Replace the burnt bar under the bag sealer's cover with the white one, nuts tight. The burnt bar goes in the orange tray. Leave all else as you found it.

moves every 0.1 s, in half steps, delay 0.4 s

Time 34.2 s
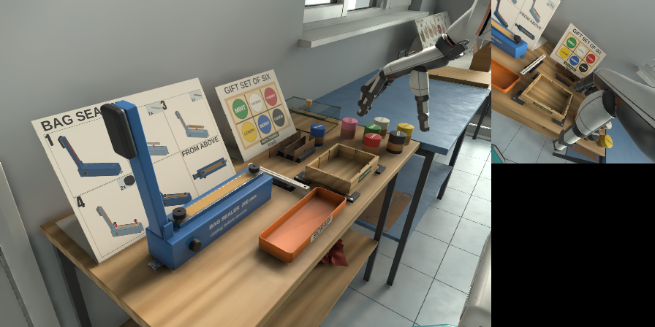C529 R598581467500600500422500563136t521485675i530648677m506649678r482650673l460647646e646481356

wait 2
Ri501500500m501500500r500485502l500497502
Ri503500500m502500500r501441491l502469509
Ri503500500m503500500r502417458l509424494
Rr503432425l510415454
Rr502470436l506448436
Rl501487452
R500500500r501500492l500500482
Ri501498501r501500497l501501492
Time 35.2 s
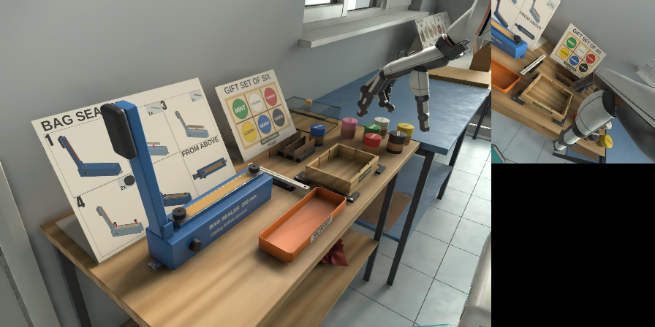C529 R598581467500600500422500563136t521485675i533648677m508649678r484572645l467586649e646481356

R482500493t500506501i501491501m500494500
R453498485498500502500t500511502i500486501m500488500
R425498477494500502500t500512501i500489500m500488500
R411500475494500502500t500512500i500490499m500488500
R404500472494500504500t500510500i500489500m500488500
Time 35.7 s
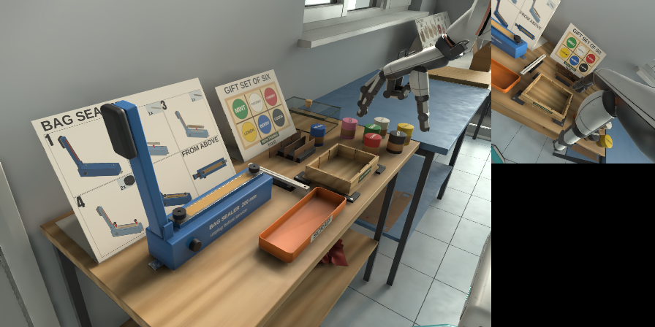C529 R597581467500600500422500563136t521486676i534644678m509648678r486557594l470555586e647481356

R404498470494500504500t500511500i500488500m500488500
R402498470494498504500t500511500i500487500m500488500
R404498470496498506500t500510500i500488500m500488500
R402498470494500506500t500510500i500488500m500488500
R404498470494500506500t500510500i500488500m500488500
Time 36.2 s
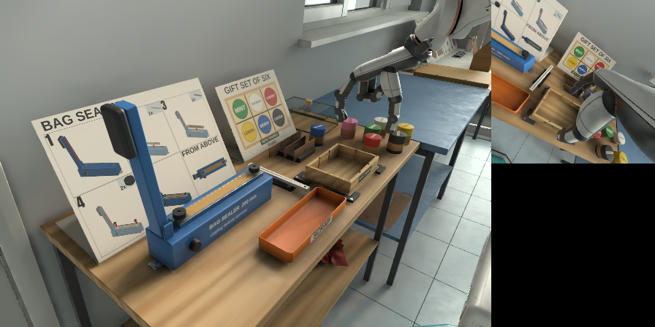C529 R573581459500600493423504563099t521505677i533624678m509627678r486557594l470555585e646481360

R406498472494500506500t500510500i500488500m500488500
R404498470494500506500t500510500i500495500m500489500
R402498470494500506500t500510500i500497500m500495500
R404498472494500506500t500502499i500497499
R404498472494500506500t501513498i499491499m500492498r500501497l500501497
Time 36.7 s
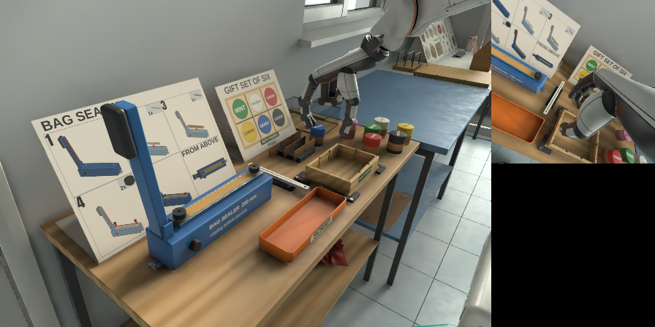C529 R549581451498599488422506562066t521520677i534606678m509609678r486557594l470555585e641481366

R406500470494500506500t500503500i500499500m500499500r499500500l500501500
R406504472496500506500t500509499i500497500m500496499r500500499l500500499
R409514474496500504500t499497501i501504501m500503501r500500502l500500501
R433530480496500504500
R471548490
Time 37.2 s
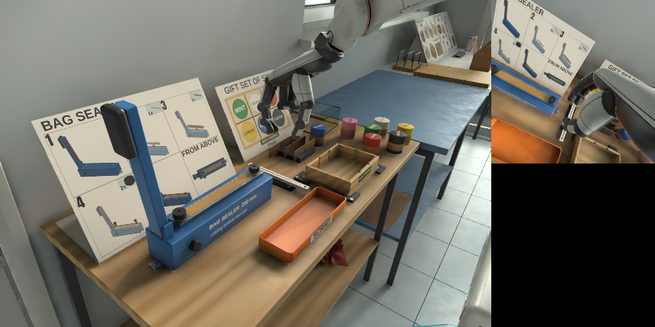C529 R521581443496598482422508562041t522534676i533596677m509597677r486557592l470556583e630483374

R496550500
R502546500
R504542500
R504540502
R502526502
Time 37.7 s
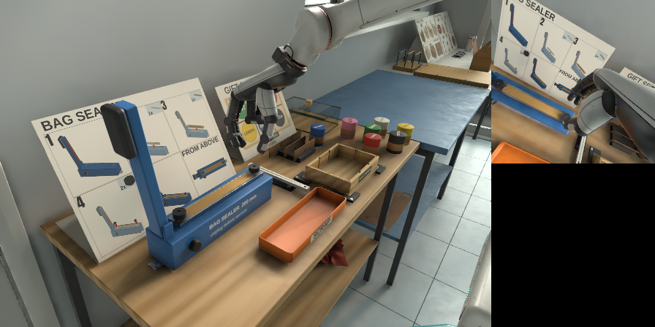C529 R504590437495598478421510561045t521533677i534599678m509600678r486557594l469556584e617488380

R502510500
hold
hold
hold
hold
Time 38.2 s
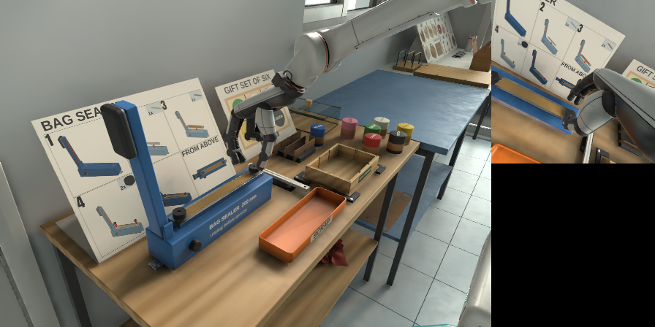C529 R504600437494597478421509561046t521533677i534599678m509600678r486557594l469556584e614489383

hold
R504496498
hold
R502498500
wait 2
R486512497
R472524498
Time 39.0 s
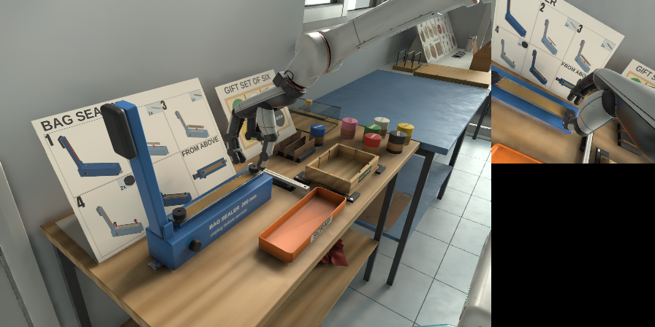C529 R504599437494598479421508561046t521533677i534599678m509600678r486557594l469556584e614489382

R493520512
R524504526
R530496538
R517496545t495503499
R493496544t495507499
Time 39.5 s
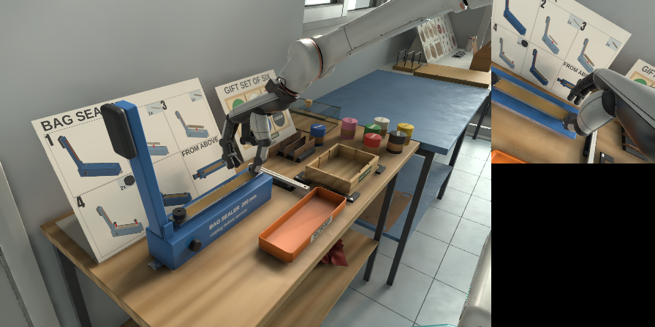C529 R501604438495597478421509561046t523532677i534599678m509600678r486557594l469556584e611491384

R474496536t497510499
R459496516t500510499
R454496491t503508499
R470496468t502500500
R493496455t503497501
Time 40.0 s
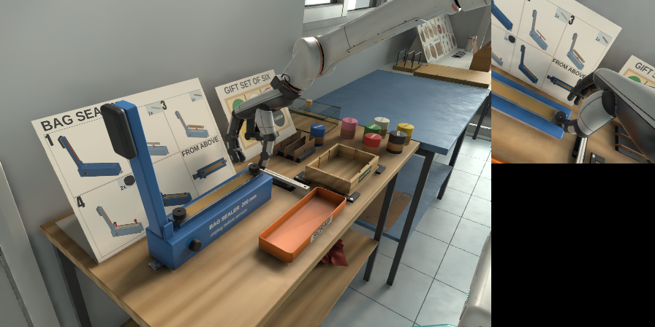C529 R502603448494597478421509561049t517530677i534599678m509600678r486557594l469556584e609493389

R517496459t502496501
R536500468t502493501
R545500489t499490501
R546502509t495489501
R536502530t492490501
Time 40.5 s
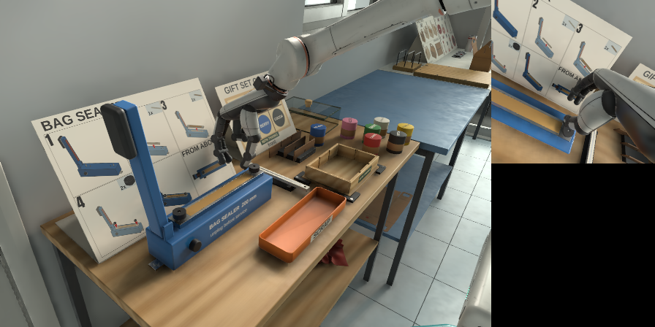C529 R496603441494598479421508561038t523541676i534599678m509600678r486557594l469556584e607493386

R519500543t490496500
R493496544t491502499
R476496537t495506499
R461498516t499507499
R456498491t502507500
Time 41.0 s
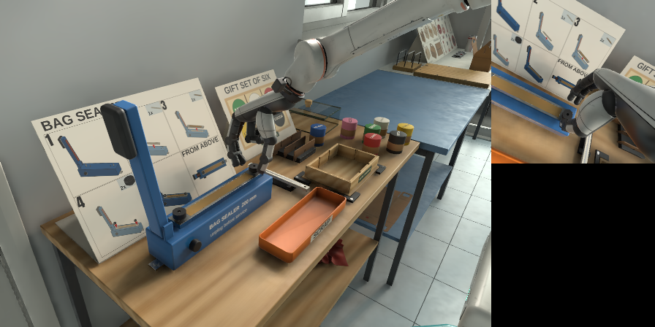C529 R505603444494597479422509561054t522524677i534599678m509600678r486557594l469556584e612491386

R470496468t504504500
R493496453t507502501
R517498453t508498501
R536500466t505494501
R547502487t502489502
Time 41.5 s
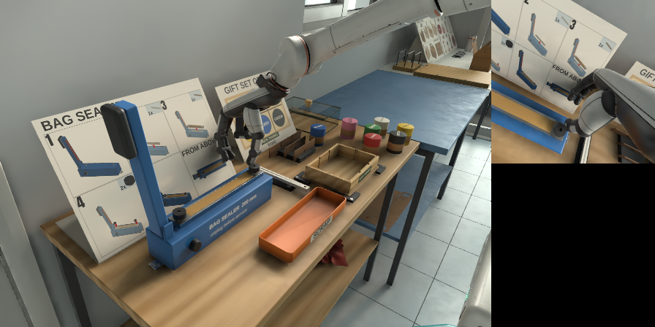C529 R496603446495597478421509561043t515536676i534599678m509600678r486557594l469556584e606495389

R548502509t497488502
R534500530t493489501
R517500543t490495500
R495498544t491502499
R478496537t494507499
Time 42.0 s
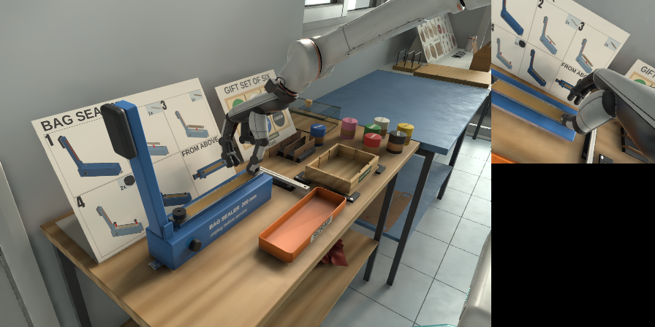C529 R503603439494597479422508561046t530532677i534599678m509600678r486557594l469556584e612491384

R461496516t498509499
R456498491t501510499
R470498466t503506500
R491498451t506503500
R515498455t507499501
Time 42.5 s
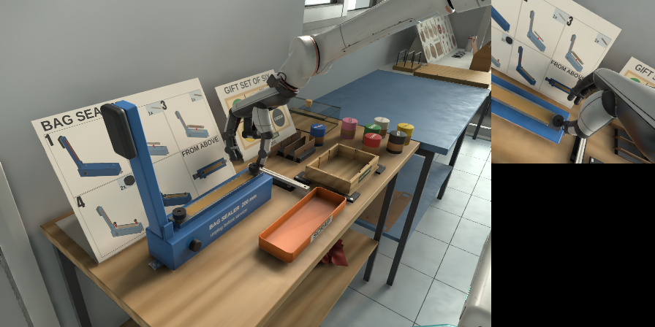C529 R500603449494597478421509561050t516529677i534599678m509600678r486557594l469556584e608495390

R536500468t505494501
R547500487t502490502
R548502509t497487502
R536502530t493488502
R519502543t488492501
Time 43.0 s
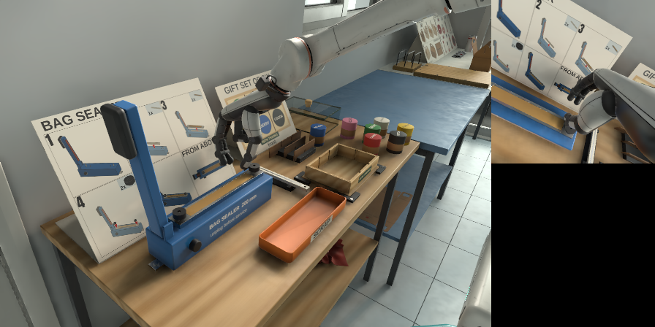C529 R498602440494598479421508561035t526543675i534599678m509600678r486557594l469556584e609492385

R495500544t489501500
R476498537t493506499
R461498516t497509499
R456498491t501509499
R472496468t503507499
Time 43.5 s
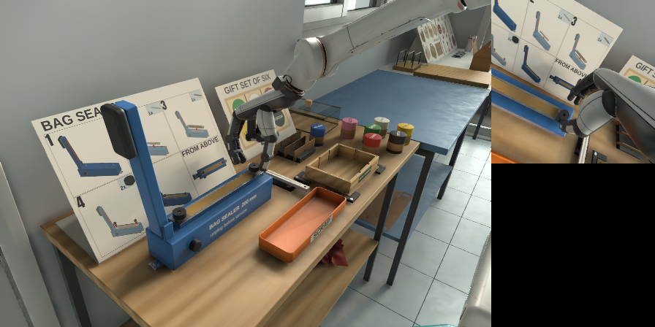C529 R505603445494597478421509561055t522523678i534599678m509600678r486557594l469556584e612491386

R493496451t506503500
R515498453t507499500
R536502466t506494501
R547502487t503489502
R550502507t498485503
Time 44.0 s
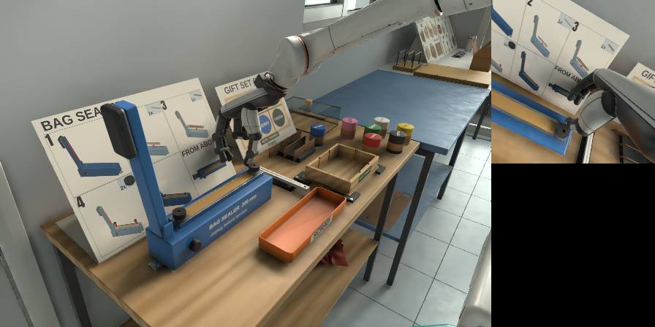C529 R496603445494597478421509561040t515539675i534599678m509600678r486557594l469556584e606495389

R536502530t493486502
R521502545t489491501
R497500546t489500500
R476498535t492506499
R461498514t497508499
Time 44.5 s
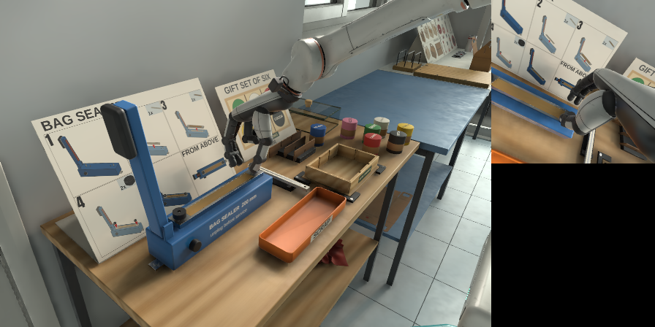C529 R504603441494597479422508562051t529527677i534599678m509600678r486557594l469556584e612491385

R459498489t500507499
R470496468t503505500
R491496453t506503500
R515498453t508499501
R538502464t507494502
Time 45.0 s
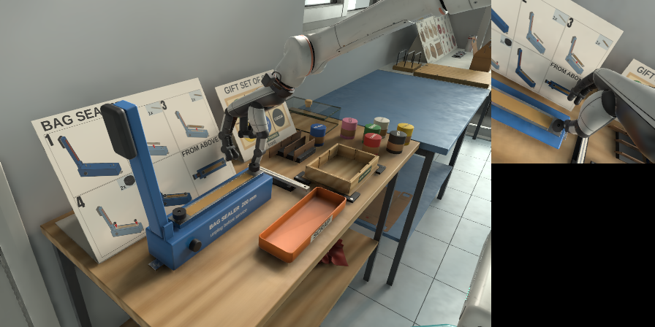C529 R497603448495597478421509561048t513531676i534599678m509600678r486557594l469556584e606495390

R549502485t503488503
R550502507t497485503
R536502530t493487501
R517500543t493495500
R493500542t495501499
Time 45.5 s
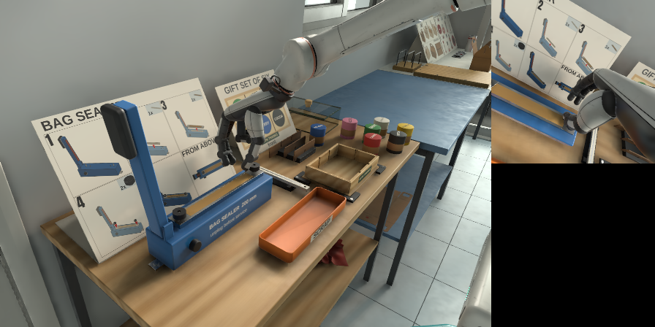C529 R501602439494598479421508561038t529540676i534599678m509600678r486557594l469556584e611491384

R476498533t497504499
R461498512t499505499
R459498489t501505500
R472498466t503503500
R491498451t504501501
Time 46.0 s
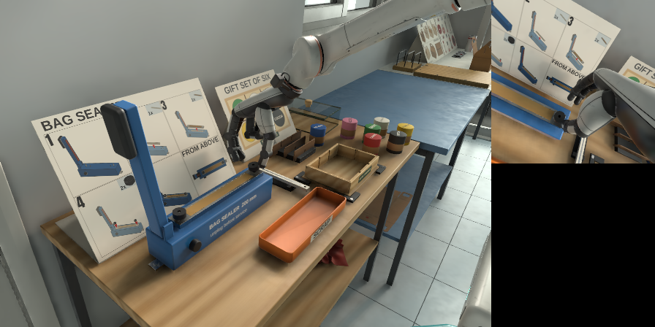C529 R503603448494597478421509561052t519526677i534599678m509600678r486557594l469556584e611492388

R517498455t503498501
R538502468t502495501
R547500489t499493501
R546500505t496493500
R534498504510500497500
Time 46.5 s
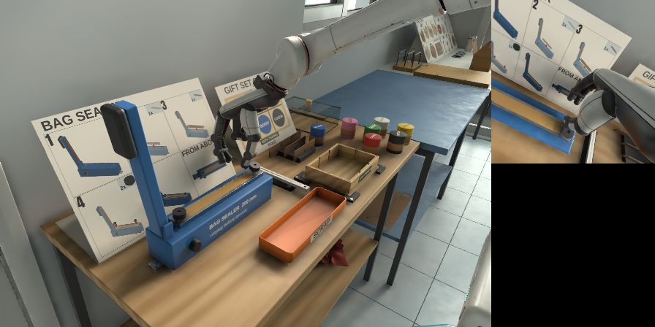C529 R496602442494597479421509561041t522537676i534599678m509600678r486557594l469556584e606494388

R520498493522500493500t495501499
R513496483527500492500
R511496483527500492500t500502500
R507496490518500493500t501502500
R504496494508500496500
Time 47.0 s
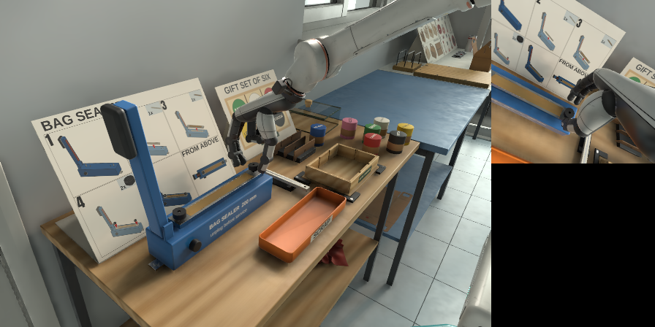C529 R505603440495599484422506562049t522530677i534599678m509600678r486557594l469556584e613490383

hold
hold
Ri500498500m500499500
Rt500505500i500494500m500495500
R502498500i500494500
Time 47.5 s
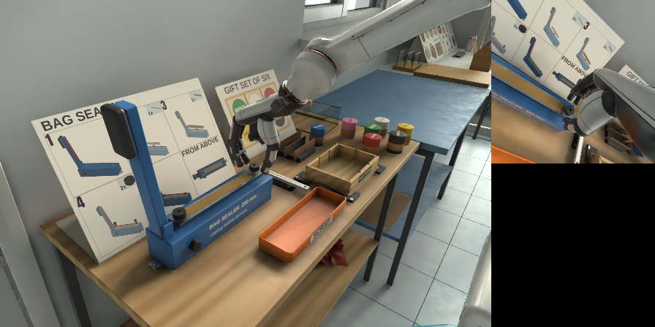C529 R507602438500600500422500563046t521532676i534599678m509600678r486557594l469556584e615488378

Ri500494500m500495500
Rt500504500i500494500m500495500
Rt500504500i500494500m500495500
Rt500504500i500493500m500495500
Rt500504500i500493500m500495500
Rt500499500i500493500m500495500
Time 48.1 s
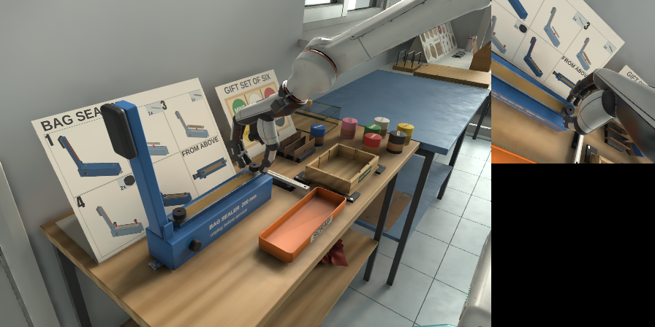C529 R507602438500600500422500563036t521537676i534593678m509595678r486557594l469556584e615488378

Rt500499500i500493499m500495500
Ri499499499m500495500
Ri499500499m500495500
Rm500495500
Rm500498500
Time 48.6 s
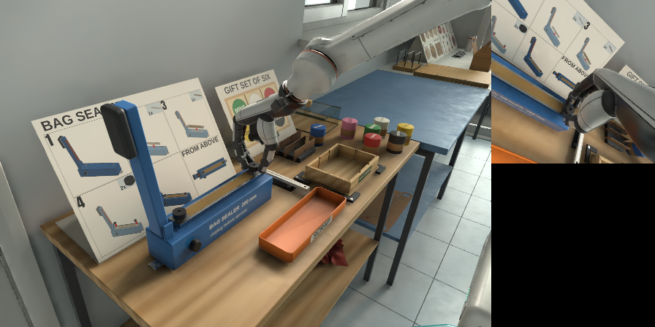C529 R507602438500600500422500563023t521540677i534583679m509586678r486557594l469556584e615488378

Rt501507499i499497499m500498499r500500499
Rt501513497i499494498m500496497r500500496l501500497
Rt501517496i499492497m500494496l501501496
R502490500r500500496
R502480498i498491497m500494497r500500496l501501496
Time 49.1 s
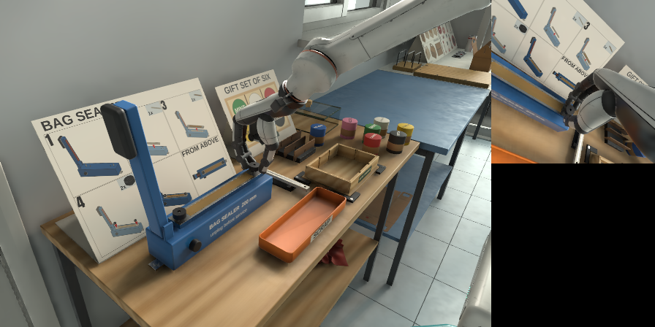C529 R507602438500600500422500563021t521539677i534583678m509581679r486557594l469556584e615488378

R502472492r500500496
R501470484r500501496l501501497
R499482458r500501496l500501497
R498496428
R500502408m499494498r499501496l500501497
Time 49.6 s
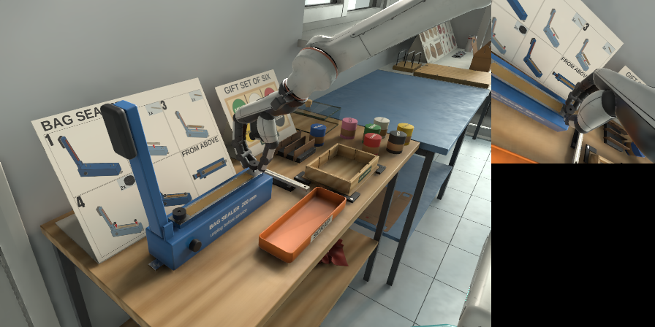C529 R507600438500600500422500563018t521542676i534582678m509580677r486557588l470557579e617487377

R498504400
R498506398r499501497l500501497
R498506398
R498506400r500502499
R498506400
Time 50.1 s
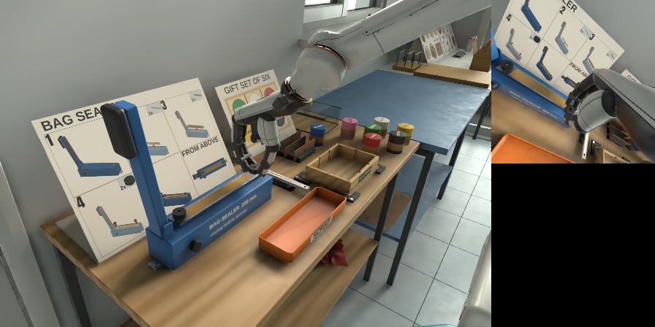C529 R507597421500600500422499563018t521542676i533582678m509580677r486558582l470559574e621484370

R498508402
R498514400
R499538420
R499568444
R500582470
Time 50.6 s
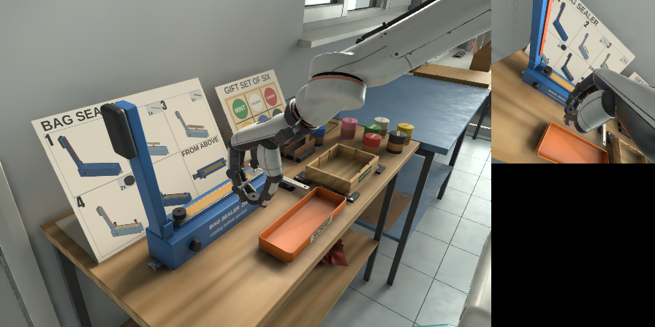C529 R506599393500600501422499563018t521542676i533582678m508580678r486560580l469559572e624483363

R500576492
R502562500
R502546502
R502524502
hold
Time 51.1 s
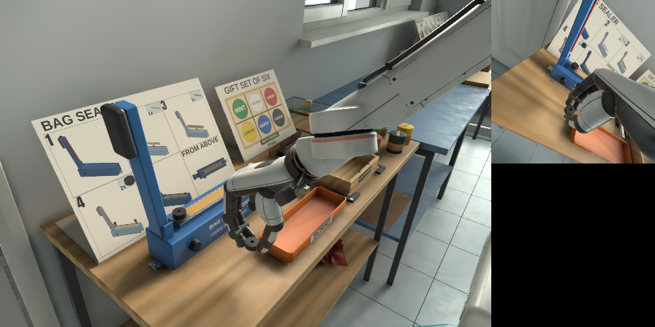C529 R505612377500600501422500563018t521542676i533582678m508580678r486560580l469559572e617485361

hold
hold
hold
hold
R502498502
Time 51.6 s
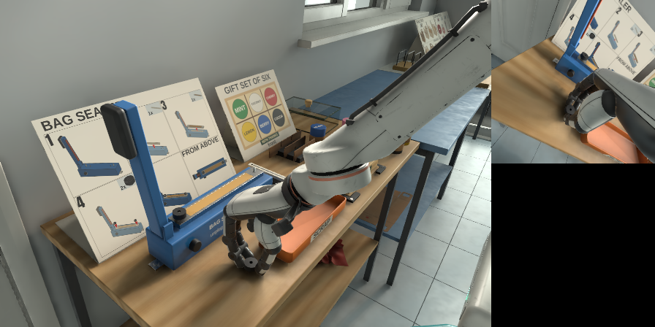C529 R505623377500600500422500562018t521542676i533582678m508580678r486560580l469559572e610488361

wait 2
Rt500514497i499493498m500495498r499501499
Rt500506499i500497499m500498499r500501500
Rt500499500i500500499m500500499r500499500
Ri500501500m500501500r500499500
Rt500498500i499502500m500501500
Rt500498500i500502500m500502500
Rt500496500i500504500m500504500
